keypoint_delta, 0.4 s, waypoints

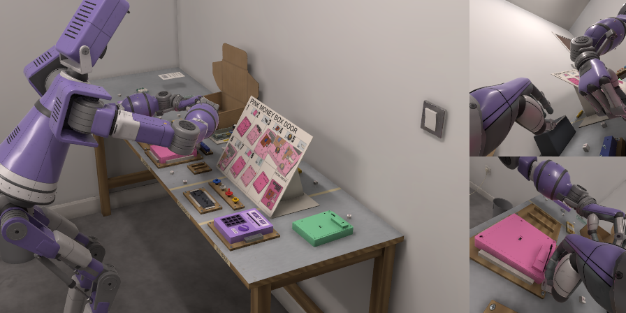R -159 1082 2303, 0 100 0, -42 0 91, 0, tips 17 39 106, 19 53 108, 6 43 70, -10 41 62. L -109 1004 2421, 72 57 -39, -50 82 28, 11, tips 15 -34 125, 21 -60 125, 1 -61 127, -13 -60 122. Base. Camera 1122, 0 44 90, 100 0 0

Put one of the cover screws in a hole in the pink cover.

R500497500t500501499i500498499m500500500r500500500 L500500500498504501502496499t500500500m500500500r500500500
